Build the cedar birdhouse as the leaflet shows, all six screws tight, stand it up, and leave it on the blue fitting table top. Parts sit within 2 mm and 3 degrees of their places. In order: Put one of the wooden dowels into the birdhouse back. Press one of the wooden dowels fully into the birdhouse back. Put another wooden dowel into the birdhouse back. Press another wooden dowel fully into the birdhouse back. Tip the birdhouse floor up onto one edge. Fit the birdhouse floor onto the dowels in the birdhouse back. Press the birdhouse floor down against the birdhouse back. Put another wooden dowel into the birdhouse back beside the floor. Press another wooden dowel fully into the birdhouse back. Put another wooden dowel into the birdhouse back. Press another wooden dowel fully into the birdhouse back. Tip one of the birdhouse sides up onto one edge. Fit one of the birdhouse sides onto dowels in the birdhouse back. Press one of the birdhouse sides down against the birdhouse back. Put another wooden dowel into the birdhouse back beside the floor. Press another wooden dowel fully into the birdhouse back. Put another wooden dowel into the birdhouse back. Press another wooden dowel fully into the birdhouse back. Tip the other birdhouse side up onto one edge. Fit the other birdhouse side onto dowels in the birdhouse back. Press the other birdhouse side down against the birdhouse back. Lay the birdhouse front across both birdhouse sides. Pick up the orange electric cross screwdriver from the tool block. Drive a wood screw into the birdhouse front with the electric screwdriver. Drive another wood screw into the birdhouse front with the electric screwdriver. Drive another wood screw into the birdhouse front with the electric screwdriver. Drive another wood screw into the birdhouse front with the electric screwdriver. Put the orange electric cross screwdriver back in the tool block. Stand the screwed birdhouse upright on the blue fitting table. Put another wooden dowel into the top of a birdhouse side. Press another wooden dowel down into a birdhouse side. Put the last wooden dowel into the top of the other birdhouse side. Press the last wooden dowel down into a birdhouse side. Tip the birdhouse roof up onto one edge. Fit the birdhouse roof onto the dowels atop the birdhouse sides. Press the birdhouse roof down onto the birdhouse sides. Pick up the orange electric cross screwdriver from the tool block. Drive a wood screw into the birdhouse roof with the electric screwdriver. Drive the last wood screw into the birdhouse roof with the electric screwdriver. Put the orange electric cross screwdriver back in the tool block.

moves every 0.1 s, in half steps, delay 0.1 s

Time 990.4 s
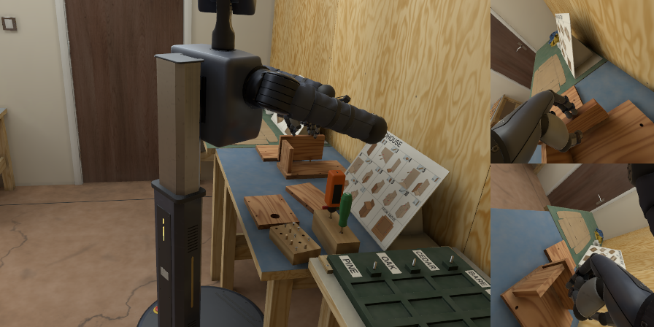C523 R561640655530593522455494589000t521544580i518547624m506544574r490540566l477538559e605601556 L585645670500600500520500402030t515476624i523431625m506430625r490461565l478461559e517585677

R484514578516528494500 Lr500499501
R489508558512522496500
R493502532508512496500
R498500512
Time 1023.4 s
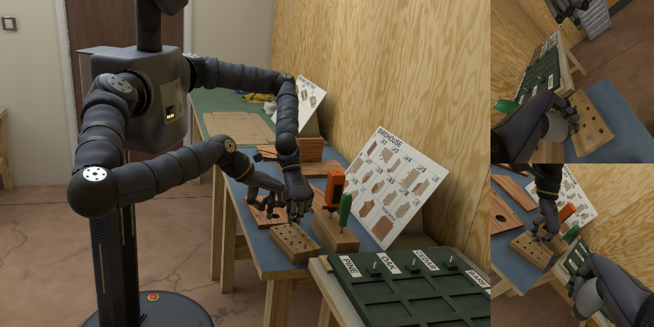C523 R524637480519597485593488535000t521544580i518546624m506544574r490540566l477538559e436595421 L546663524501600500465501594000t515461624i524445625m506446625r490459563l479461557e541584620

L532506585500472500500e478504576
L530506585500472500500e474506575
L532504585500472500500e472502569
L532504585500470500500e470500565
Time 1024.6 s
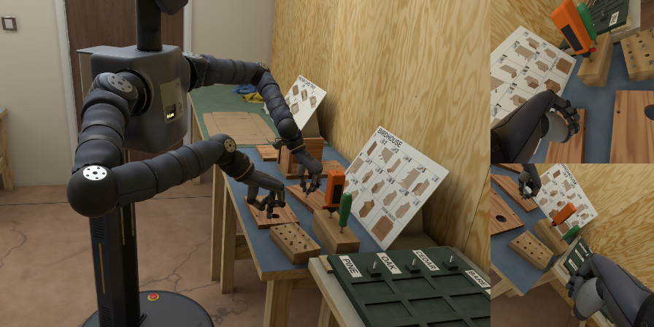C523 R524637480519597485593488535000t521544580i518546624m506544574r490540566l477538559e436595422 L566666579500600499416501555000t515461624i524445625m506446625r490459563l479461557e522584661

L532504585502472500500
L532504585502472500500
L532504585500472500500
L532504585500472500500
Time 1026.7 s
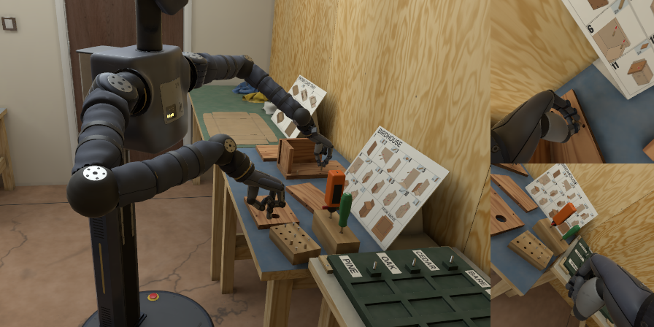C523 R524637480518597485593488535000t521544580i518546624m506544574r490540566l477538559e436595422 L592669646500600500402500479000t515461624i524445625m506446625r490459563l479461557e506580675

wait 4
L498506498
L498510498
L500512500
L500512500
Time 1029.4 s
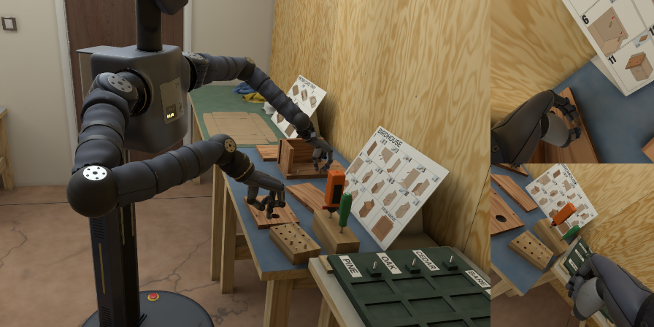C523 R524637480518597485593488535000t521544580i518546624m506544574r490540566l477538559e436595422 L592673646500600500402500479016t515469624i523438625m506437626r490460566l479461559e508582674

L508466502
L524480507498502500500
L530500507
L518516502
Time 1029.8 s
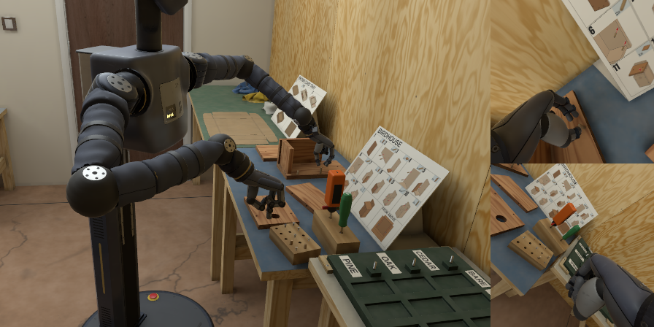C523 R524637480519597485593488535000t521544580i518546624m506544574r490540566l477538559e436595422 L594668646500600500402500479017t515469624i523437625m506437626r490460566l479461559e507580674

L504526500
L498528500
L498532502
L500540502
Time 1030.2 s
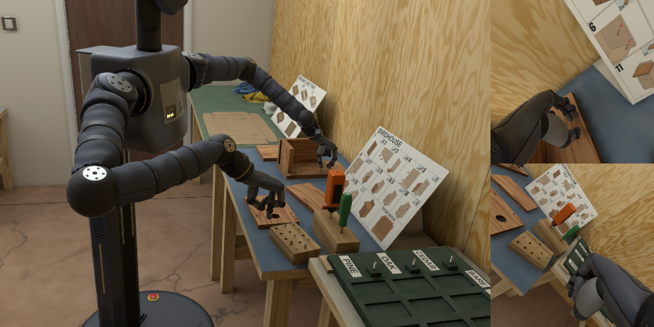C523 R524637480519597485593488535000t521544580i518546624m506544574r490540566l477538559e436595422 L596671647501600499402500479016t514469624i523437625m506437626r490460566l479461559e509582673

L500540504t502501501
hold
L500536506t504501501
hold
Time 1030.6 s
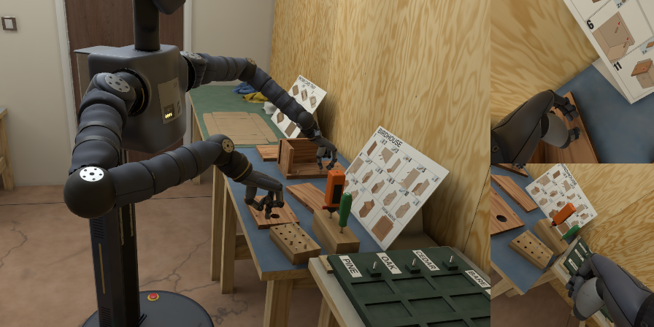C523 R523637480519597485593487535000t521544580i518546624m506544574r490540566l477538559e436595422 L596672646501600499402501479016t513468624i523437625m506437626r490460566l479461559e510583672

Lt505502501
hold
Lt505502502
L500522506t506502502
L500500506
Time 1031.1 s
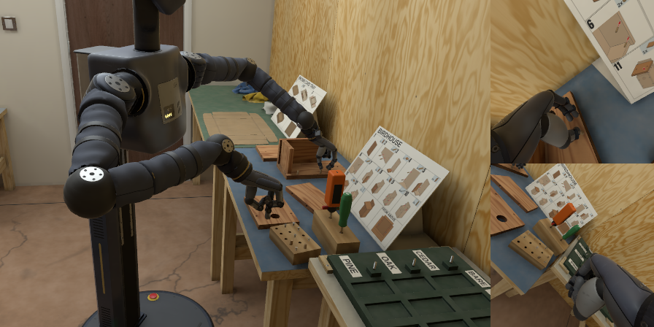C523 R523637480519597485593487535000t521544580i518546624m506544574r490540566l477538559e436595422 L596672646500600499402500479016t513468624i523437625m506437626r490460566l479461559e510583672

L500476504
L500452500
L496450500t498500499
L496472498t497499499
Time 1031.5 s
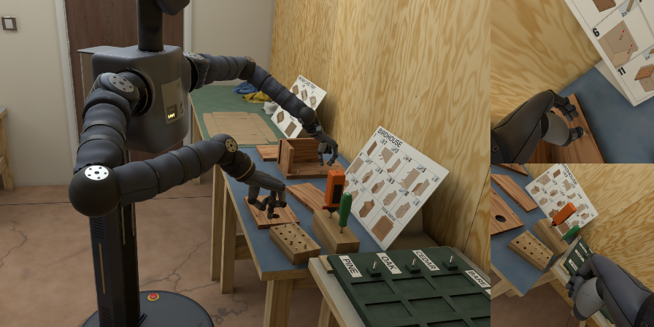C523 R525637481518597485593488535000t521544580i518546624m506544574r490540566l477538559e436595421 L596666647500600499402500479018t519470625i523437625m506437626r490460566l479461559e508581674

Lt497499499
L504502500
hold
L500488500
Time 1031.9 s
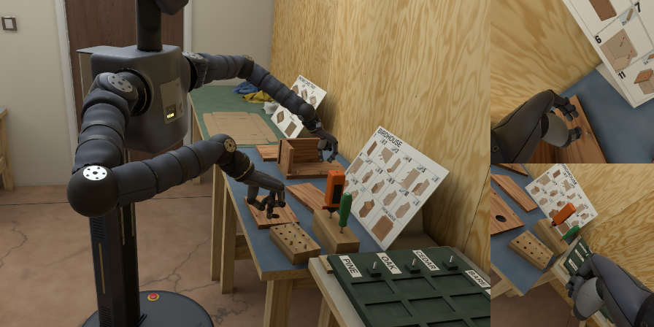C523 R524637481518597485593488535000t521544580i518546624m506544574r490540566l477538559e436595421 L596664647500600499402500479017t516469624i523437625m506437626r490460566l479461559e507580675

L498468498
L498448498
L498432500
L500430502
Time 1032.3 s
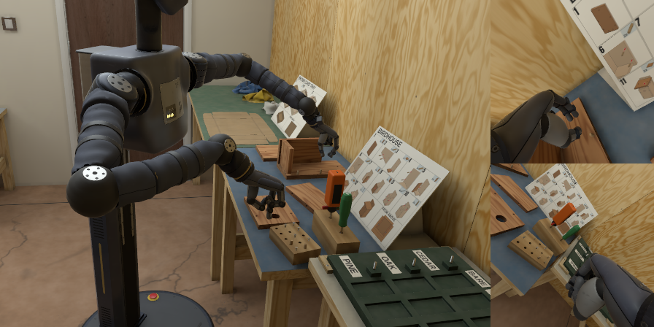C523 R524637480518597485593488535000t521544580i518546624m506544574r490540566l477538559e436595422 L596656647501600499402501479017t515469624i523437625m506437626r490460566l479461559e505579676

L498440502
L498460500
hold
hold
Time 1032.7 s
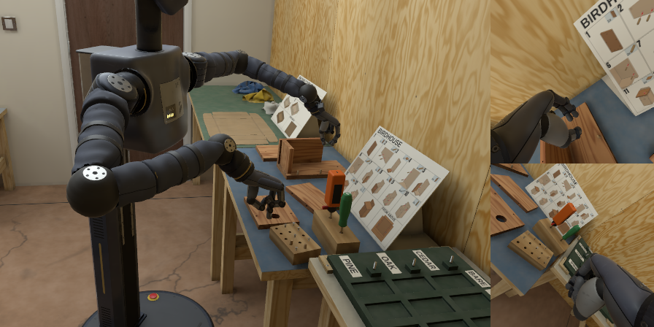C523 R524637480519597485593488535000t521544580i518546624m506544574r490540566l477538559e436595422 L596645647501600499402501479017t515469624i523437625m506437626r490460566l479461559e502576678

L500502500
hold
B500500504
B500500514
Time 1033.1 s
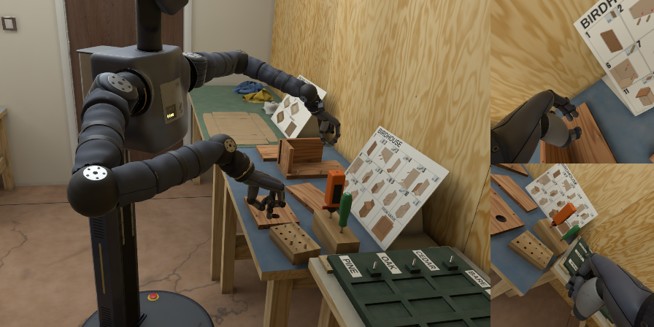C523 R524637481518597485593488535000t521544580i518546624m506544574r490540566l477538559e436595422 L596645647500600499402500479017t515469624i523437625m506437626r490460566l479461559e502576678

B500500528
L500500504 B500500543
R502500504 L498500506 B500500556
L498500506 B500500565
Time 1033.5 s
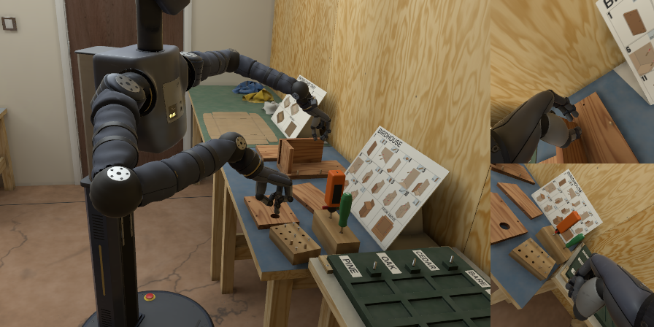C523 R531637490520597487589488543000t521544580i518546624m506544574r490540566l477538559e446595423 L587645662500600500405500470017t515469624i523437625m506437626r490460566l479461559e493576683

B500500571
R500498502 B500500574
L498500500 B500500575
B500500571
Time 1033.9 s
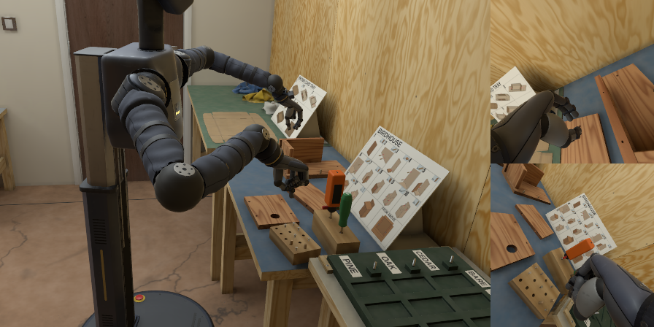C523 R544637514522597491578488561000t521544580i518546624m506544574r490540566l477538559e474595430 L561645694501600500413500451017t515469624i523437625m506437626r490460566l479461559e466576695

B500500564
R498500498 B500500554
B500500542
R500502496 L502498496 B500500529
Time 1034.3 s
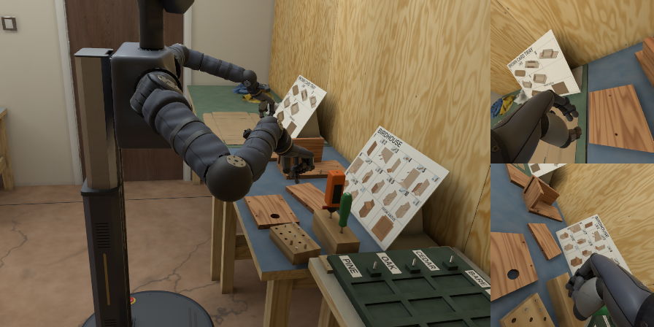C523 R550637536523597495566488574000t521544580i518546624m506544574r490540566l477538559e498595442 L534646717501600499423500436017t515469624i523437625m506437626r490460566l479461559e439576700

L504500496 B500500514
R500500496 L506500496
R500500496
hold
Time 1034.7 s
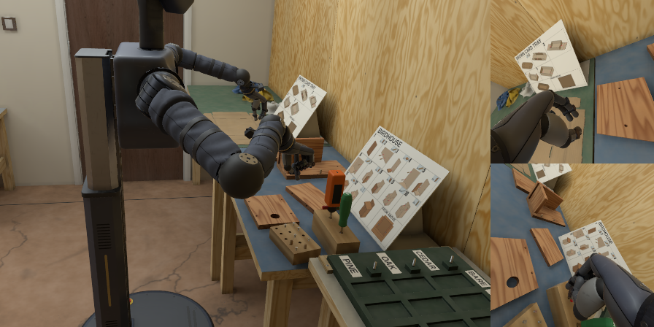C523 R550637541524597496563488577000t521544580i518546624m506544574r490540566l477538559e504595446 L529646720501600500426500433017t515469624i523437625m506437626r490460566l479461559e432576700

hold
hold
hold
Lt509496500i501491502m500497501
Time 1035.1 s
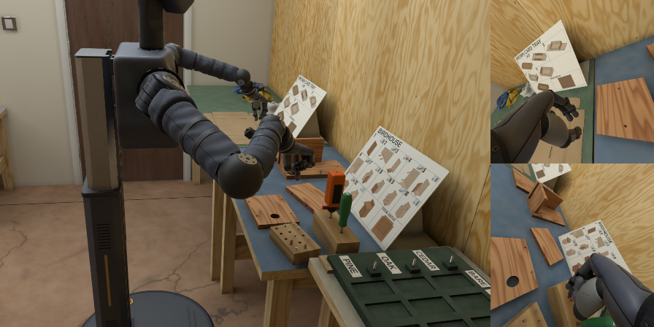C523 R550637540524597496563488577000t521544580i518546624m506544574r490540566l477538559e504595445 L529646720501600500426500433017t515469624i523437625m506437626r490460566l479461559e432576700

Lt533482494i503465500m500478505r500502510l500500502
Lt548464480i503444490m500448501r497482544l498496524
Lt540449465i502436475m499425483r493433551l489468544
Lt510444456i500456475m498436474r492400521l484429532
